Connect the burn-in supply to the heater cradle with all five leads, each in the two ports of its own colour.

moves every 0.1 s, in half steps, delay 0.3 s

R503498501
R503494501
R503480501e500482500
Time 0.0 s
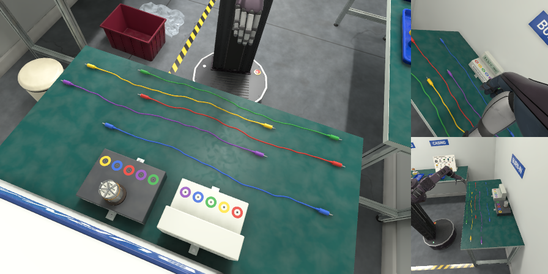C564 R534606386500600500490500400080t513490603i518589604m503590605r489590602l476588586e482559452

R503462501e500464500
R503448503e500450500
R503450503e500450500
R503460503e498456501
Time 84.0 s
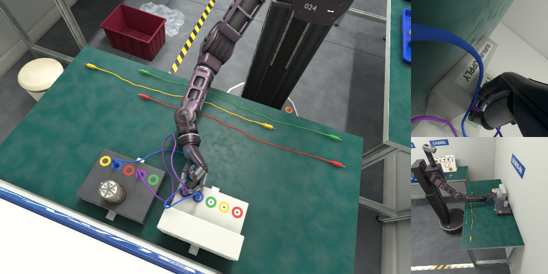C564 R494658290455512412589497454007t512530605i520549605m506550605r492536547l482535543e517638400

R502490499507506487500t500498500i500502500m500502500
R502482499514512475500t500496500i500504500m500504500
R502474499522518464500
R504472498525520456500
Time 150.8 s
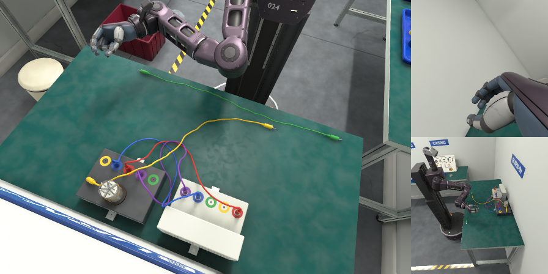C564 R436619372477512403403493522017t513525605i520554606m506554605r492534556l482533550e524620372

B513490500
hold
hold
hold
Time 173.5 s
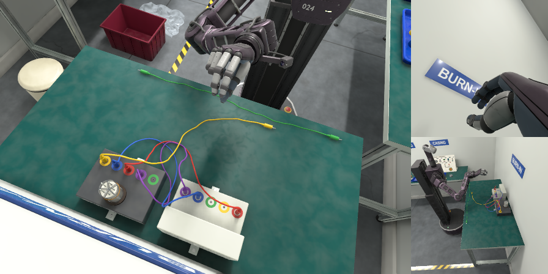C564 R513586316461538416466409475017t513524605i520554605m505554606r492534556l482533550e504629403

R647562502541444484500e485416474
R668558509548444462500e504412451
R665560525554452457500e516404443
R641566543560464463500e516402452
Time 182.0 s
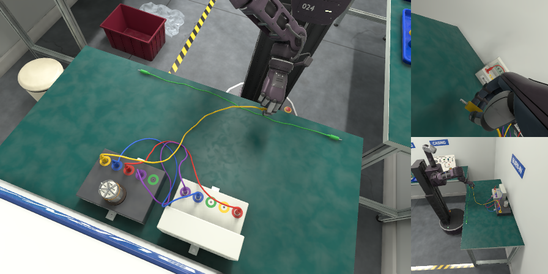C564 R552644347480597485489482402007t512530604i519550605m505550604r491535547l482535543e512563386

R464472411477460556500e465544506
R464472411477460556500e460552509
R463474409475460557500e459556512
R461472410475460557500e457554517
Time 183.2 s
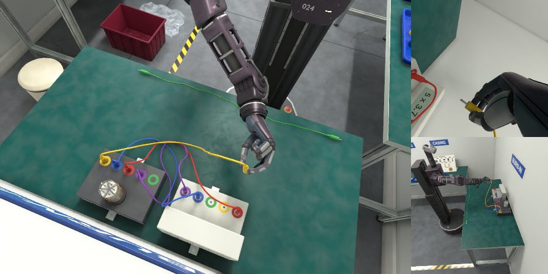C564 R529625293447520417583489445007t512530604i519550605m505550604r491535547l482535543e501583390

R492544484
R497526495
hold
hold
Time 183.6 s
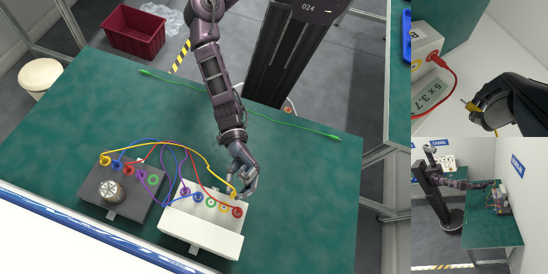C564 R522635282455507411589501455007t512530604i519550605m505550604r491535547l482535543e504597387

Rt501520492m499490496r500501500
hold
R503506501
R503518501502500499500
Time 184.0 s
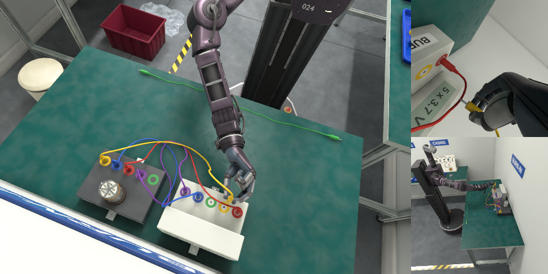C564 R521638281455507411589500455007t512530604i519550605m505550604r491535547l482535543e505601387

R501534502
R500544500504500498500e514524493
R500550500e520526490
R502548499
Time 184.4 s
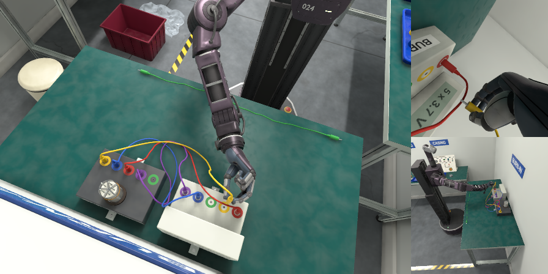C564 R521640281455507411589500455007t511530604i519549605m504550605r492536547l482535543e506602386

R503542501502500499500
R504532503t504523490
R504524503
R503518501
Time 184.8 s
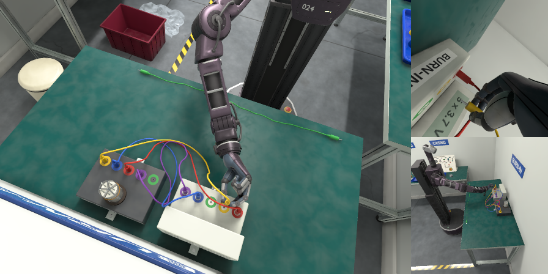C564 R521649280455509411589500455007t511530604i519549605m504550605r492536547l482535543e509607385

R501514502
R501510502
R501506502
R503506501
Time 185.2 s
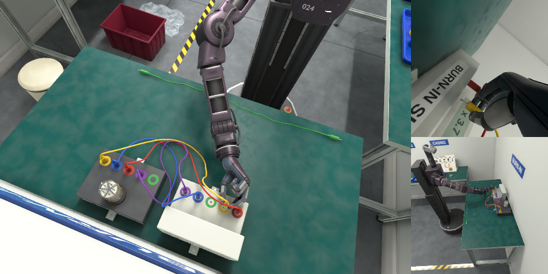C564 R521654280455510411589500455007t512530604i519550605m504550605r492536547l482535543e511610384

hold
hold
hold
R503504501502500499500
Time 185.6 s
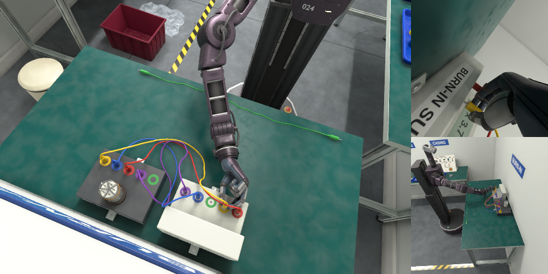C564 R521656280455510411589500455007t512530604i519550605m504550605r492536547l482535543e513612384

R503508501504500498500
R501512502505500497500
R501514502
R501514502
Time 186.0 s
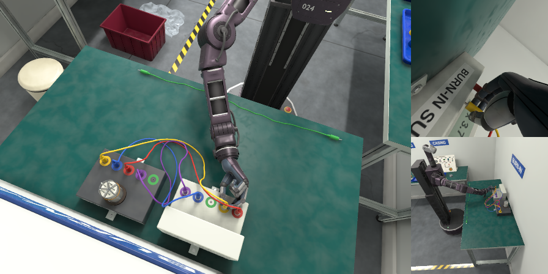C564 R521657280455510411589500455007t512530604i519550605m504550605r492536547l482535543e513612384

hold
hold
R501500502t504517494i499491497m500491496
R501496502504500498500t501506498i500497499m500497499
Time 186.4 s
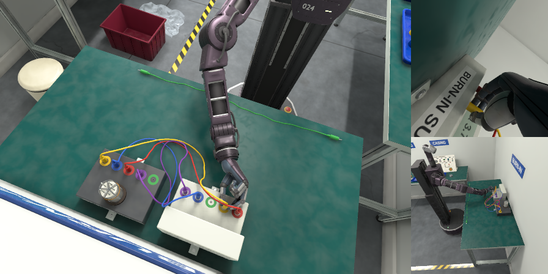C564 R521658280455512411589500455007t511530604i519550605m504550605r492536547l482535543e514613384

R501490502506504490500t500499500i500501500m500501500
R500486500512510478500t500497500i500503500m500503500
R502480499518516469500i500503500m500503500
R502474499520518461500
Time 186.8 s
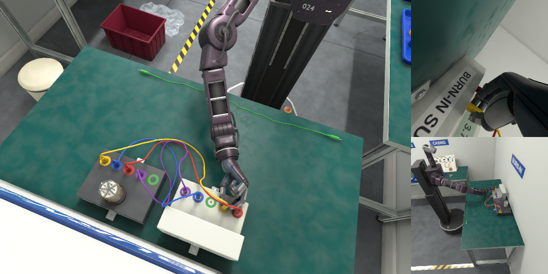C564 R521658280455513411589500455008t511529604i519550605m504550605r492536547l482535543e513612384

R503474501523520457500t500498500r500500501l500500501
R503476501524522454500t501498500m501500500r500498503l501498502
R502476499524522454500r500497503l500498504
R501476497522522455500m501500500r500499505l500499503
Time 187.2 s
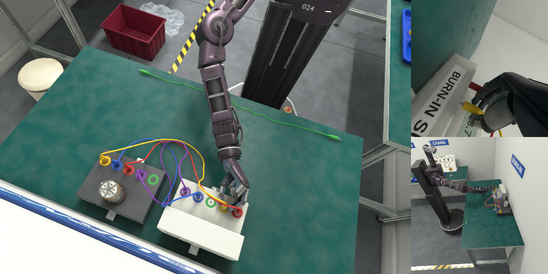C564 R521656280452530418584489447014t511527604i519553605m504554605r492536547l482535543e511609384

R499478498520520461500t501500500r500500503l500500502
R500482500516516470500i501501500r500499503l500500501
R500488500511510481500r500499502l500500501
Rm500501500r500500502l500500501
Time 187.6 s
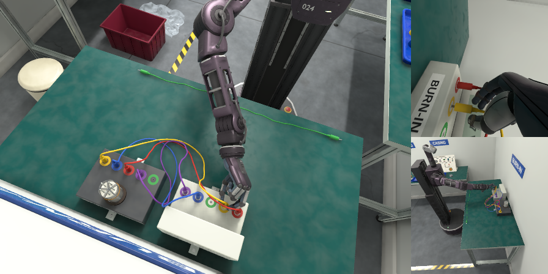C564 R521652280455559433568474432016t511525604i519553605m505554605r492534551l482533546e510598382

Rl500500501
Rr500501502l501499503
Rr500500501
Rl501500501
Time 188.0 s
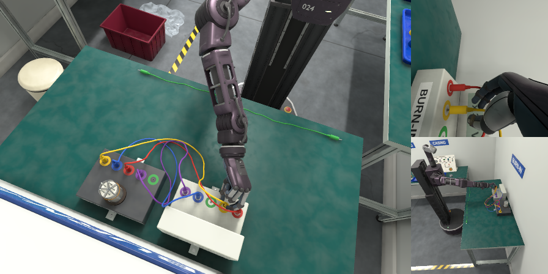C564 R521650280458568439561471426016t512525604i520554605m505554605r492533554l481533547e511595381

R504500503t501504500i500494500m500495500l500500501
R504502503
R503504501i500494500m500495500
Rt500503500i500494500m500495500
Rt500503500i500494500m500495500
Rt500503500i500494499m500495500
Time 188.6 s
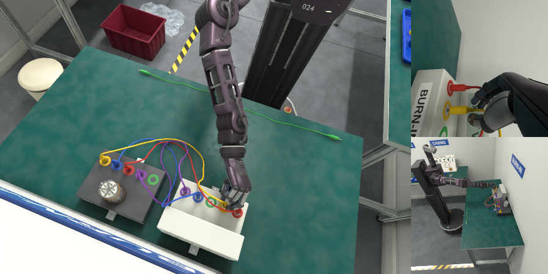C564 R521651280458568439561471426010t513527604i520550606m505551605r492534555l482533550e511595381

Rt500504501i499493499m500495500
R501500502t500499500i499494498m500494499
R501504502m500494499
R501510502i500501500m500493499
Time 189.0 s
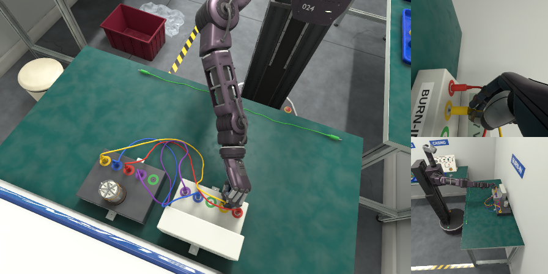C564 R521651280458568439561471426002t513530604i521544606m505546606r492534555l482533551e511596381

R500518500t501512497i499499500m499496498r500500499l500500499
R500526500m499497497r500500498l500500498
R500534500t502513497i499498499m499496497l501500498
R499542503t502510497m500495497r500500498l501500498e508526498
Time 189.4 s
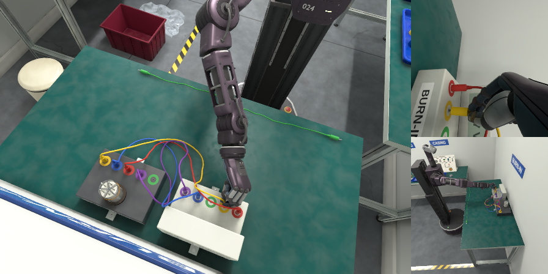C564 R521651280458567439561471426000t512528605i520539604m506542606r492534555l482533551e511596381

R498542501r500501498e506528499
Rl500501499e504520500
hold
hold
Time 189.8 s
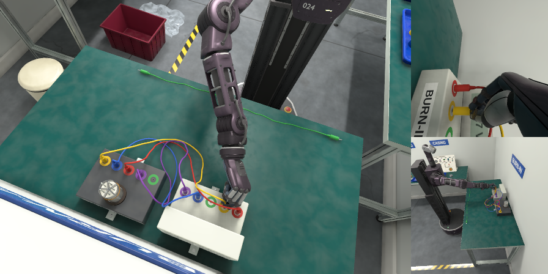C564 R521654281458567438560470426000t511533604i520542605m505545606r492534553l482533549e512599381

hold
R497516499t503507498l500500499
R497502499r500500499
R499494498
R500488500r500500499l500500499
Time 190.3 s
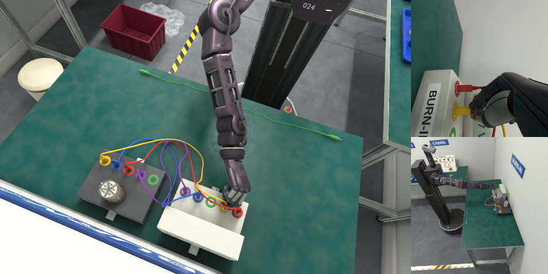C564 R521654281458566438560469426000t511534604i520543605m505546607r492535552l482533547e512600381

R498486501r500501499
R500486500r500501498l500501498
hold
hold
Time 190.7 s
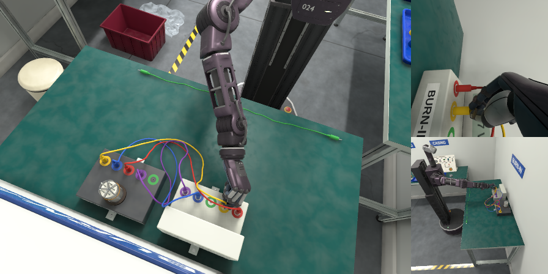C564 R521653280459568439561471426000t512533604i520542605m506545607r492534551l482533546e512597381

R501490502i499497499r500500499
Rm499495497
Rt500507498
R501492502t500506498i499499499m499496497
R501496502t500500499i500504500m500501498r500499502l500500501
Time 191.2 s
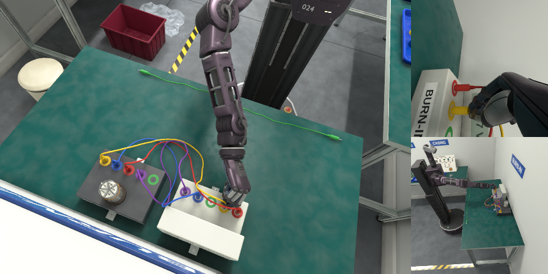C564 R521653280459568440561471426000t513533604i520541605m506545607r492535549l482534545e512596381

Rt499494500i501510501m500507499r500499503l501498503
Rt499492500i501512500m500509499l500499503
R504496504t499492500i501511500m500508499r500500502
R510492511t500496500i499505500m500506500r500500502l500500501
R517478521m500504500l500500501
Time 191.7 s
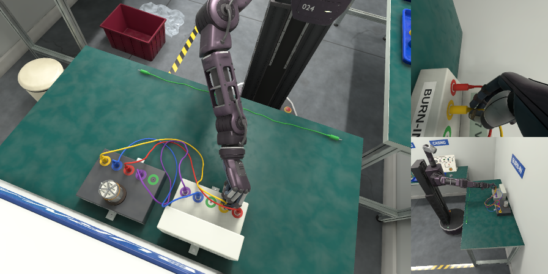C564 R521652280458567439560471426005t513530604i520547605m505549605r492534551l482533546e511596381

R522462531m500503500r500500502l500500501
R530440541502504495500m500501500l500500501
R537420551507512487500m500498500r500500502l500500501e478416522
R549414558512520478500l501500502e481418525
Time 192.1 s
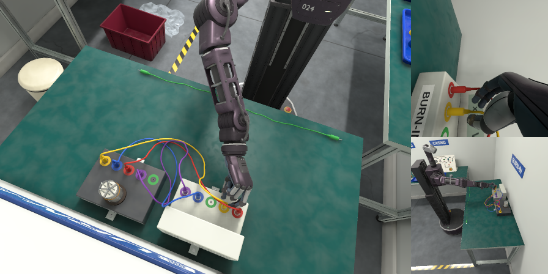C564 R522650282458567439561471426018t513525604i520554605m505556605r492534553l482533548e510594382

R569424566516526474500e490432521
R587446570518528473500
R603472571518528473500
R613492569517528471500
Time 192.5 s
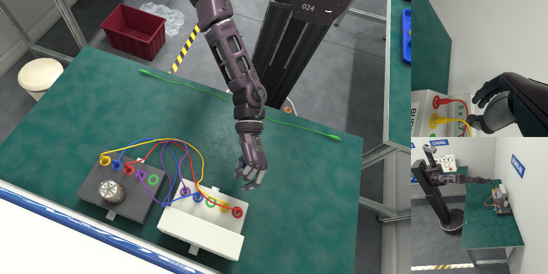C564 R530636292460574446551469420017t513525604i520554605m505555605r492534555l482533550e506580386

R616504567517528471500e543488469
R616508565517528471500e552490465
R616510565517528471500e562488462
R614510566517528471500e564492463
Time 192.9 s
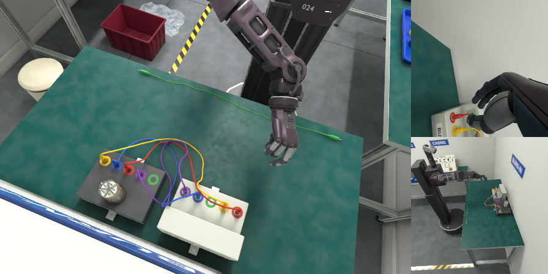C564 R549631306466586461529471409017t513525604i520554605m505554605r492534555l482533550e509572385

R614510566517528471500e579474465
R614512566517528471500e594462468
R613516564517528471500e596468472
R608528564517528471500e598478477
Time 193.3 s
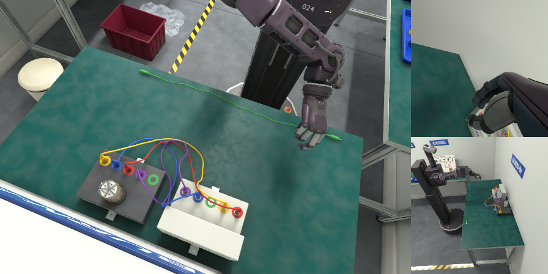C564 R571633319478595476507477403017t513525604i520554605m505554605r492534555l482533550e520570378

R601544563517528471500e594500477
R590564558516526474500e574538474
R580584552513522478500e546602468
R564592542509516482500e529626472
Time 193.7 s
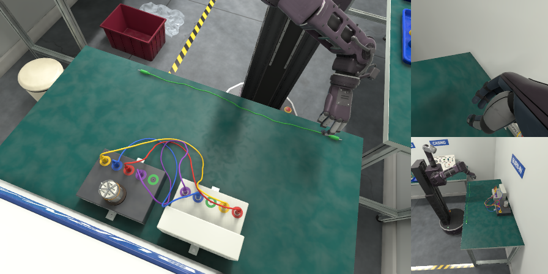C564 R592638331493599490485489402017t513525604i520554605m505554605r492534555l482533550e537565373

R548586534
R538570526
R528552520500500500500
R517532512
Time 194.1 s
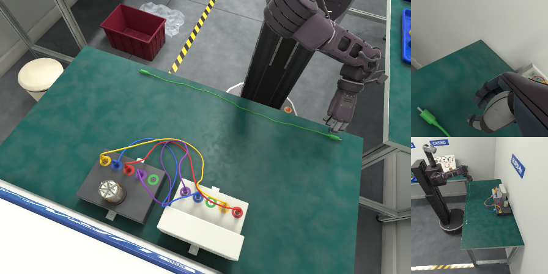C564 R606653340506600497471499404017t513525604i520554605m505554605r492534555l482533550e548579367

R507516505
R501504502
hold
hold
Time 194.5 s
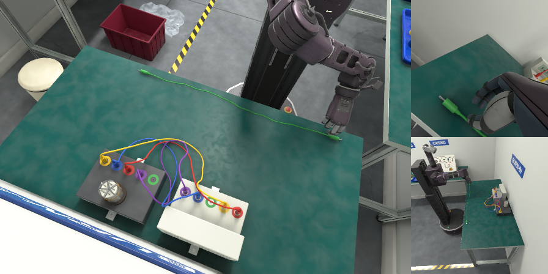C564 R611663344506600498471500404017t513525604i520554605m505554605r492534555l482533550e554589366

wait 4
R508504498500502500500
R515508495500504500500
R527516491500506500500e531508500
R530518489500508500500
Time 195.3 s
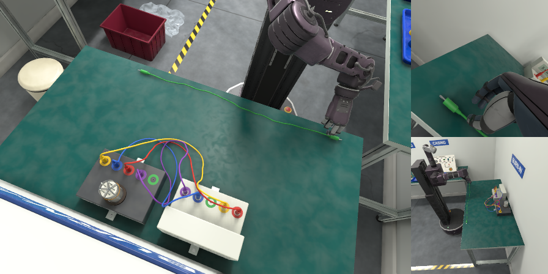C564 R611663344507600498471500404017t513525604i520554605m505554605r492534555l482533550e554590366

R530526489500510500500
R522530491500508500500
R513534495
R506530499500502500500
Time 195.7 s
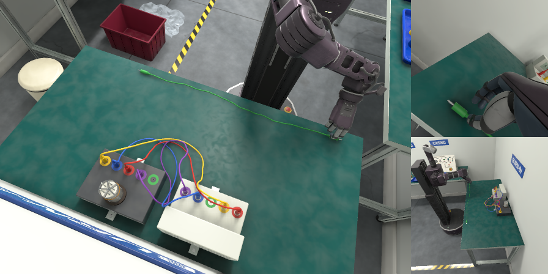C564 R616666342507600498467500406017t513525604i520554605m505554605r492534555l482533550e559592366

R501524502e504524503
R501516502e499522503
hold
hold
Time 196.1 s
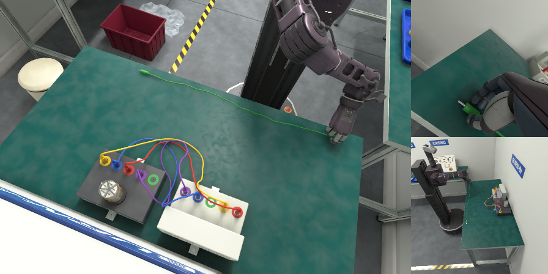C564 R618672341506600498464500407017t513525604i520554605m505554605r492534555l482533550e563597367

hold
R501504502t500504500i500495500m500497501
R501506502
Rt500505500i500494500m500496501
Rt500504500i500494500m500496501
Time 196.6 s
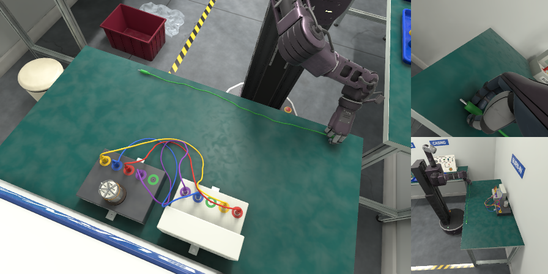C564 R618673341506600498464500407016t513525604i520554605m505554604r492534555l482533550e563599367

Rt500499500i500499500m500496501
Rm500495500
Rt500503499i500497499m500499500
R503508505t501513497i499492498m500497499r500500499l500500499
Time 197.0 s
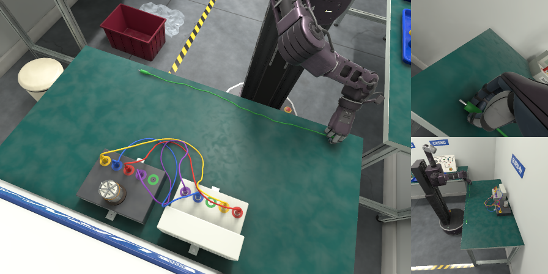C564 R618673340506600497464500407010t513527605i520549606m505551605r492534555l482533550e563599367

Rt502522492i498488496m499494497r500500497l500500498
Rt503527489i497486494m499490495
Rt503525489m499489495l500500498
R502506504t503524490r500500498l500500498
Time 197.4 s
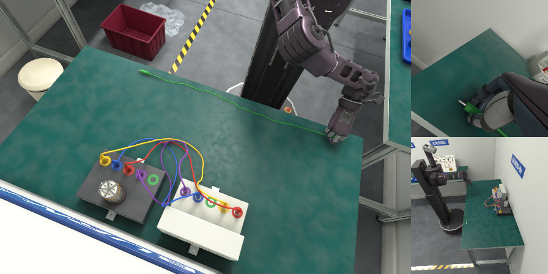C564 R618673340506600497464500407009t513527605i520548606m506550605r492534555l482533550e563599367

R502494504i497486494r500500498
R502480504r500500498l501500498e501478497
R497452504e496450496
R492428506t504524490r499500498l500500498e493428495
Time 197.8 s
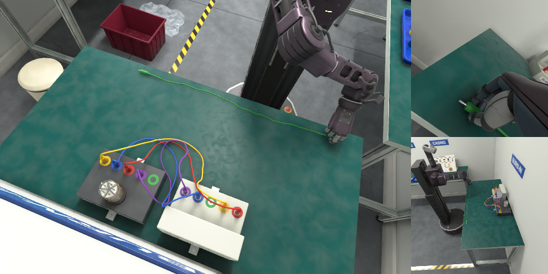C564 R618673340506600497464500407007t512529604i520548606m505549605r492534552l482533547e563600367

R476404510
R461394511498496505500e469390505
R436396498491484522500r500501498l500501498e469378514
R419410482485472541500e477384521
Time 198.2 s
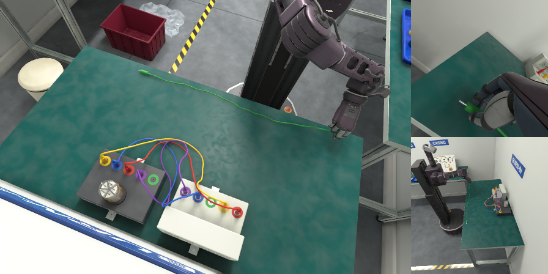C564 R617663341507600498464500407007t512529604i520548606m505549605r492534550l482533545e562592367

R404434461481464552500e465420520
R399452446480462555500e454450516
R394468437480460555500e444474513
R393472435479460556500e439482513
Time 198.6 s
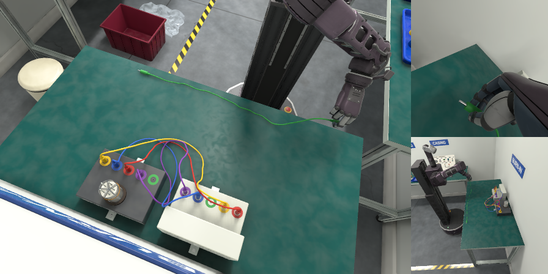C564 R604645340491599491476489404007t512529604i520548606m505549605r492535548l482534543e556571368

R392474436479460556500r500501499l500501499e443480515
R392476436478462554500e451476518
R393476435478462554500e437490518
R393476435478460554500e410518521
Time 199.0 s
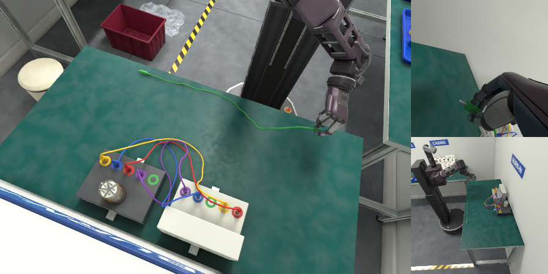C564 R583638327461588472509473404007t512529604i520548606m505549605r492535548l482534543e546564371

R392476436479460556500e384542527
R387476436479460556500e374554539
R387476436478460554500e377562549
R389476435478460554500e387570555
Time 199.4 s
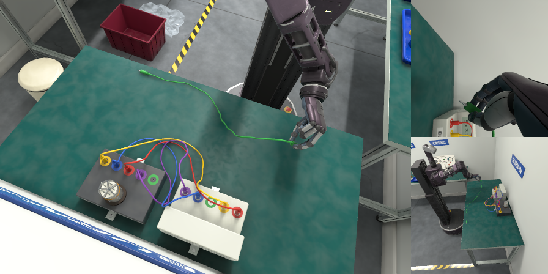C564 R562633314444565449543470415007t513529604i520548606m505549605r492536547l482535542e534562375

R391476434476460555500e400574559
R391478434478460554500e415584558
R392496438480464548500e438588549
R395516443483470542500
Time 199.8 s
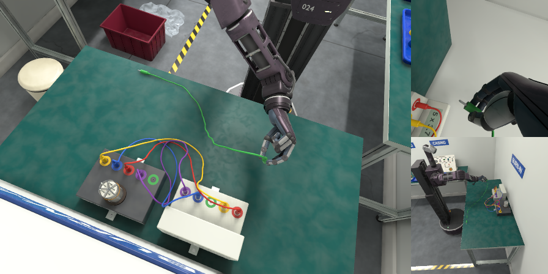C564 R540628300442536427572480433007t513529604i520548606m505549605r492536547l482535542e511573383

R414544454488480529500
R437558464496490513500t504524490i497485494e507574496
R465560480e516556487
R483546488e516538487
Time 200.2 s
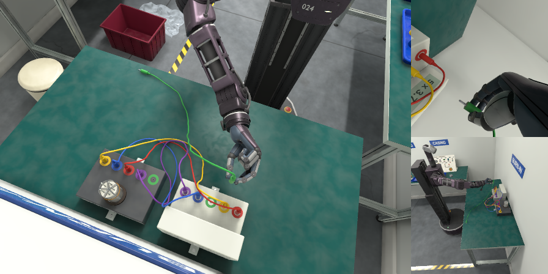C564 R519627288453509412588498453007t513529604i520548606m505549605r492536547l482535542e499589392

R496528496e512522492
hold
R503500501
hold
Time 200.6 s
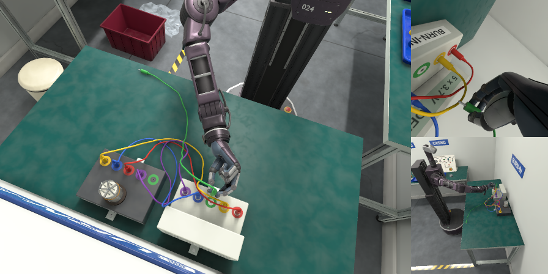C564 R512638284455507411589500455007t513528605i522547606m505549605r492536547l482535542e500600391

hold
Rt505525489i494485493m499490495
hold
R505496502
Ri498484493m500492496
hold
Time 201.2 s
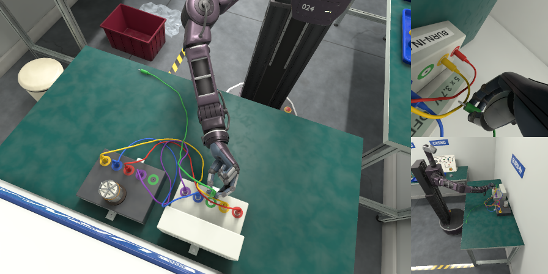C564 R512639284455508411589500455007t513528605i522547606m505549605r492536547l482535542e501601391

Rt501524490m500494497
hold
hold
R507476505t499524490m500495498
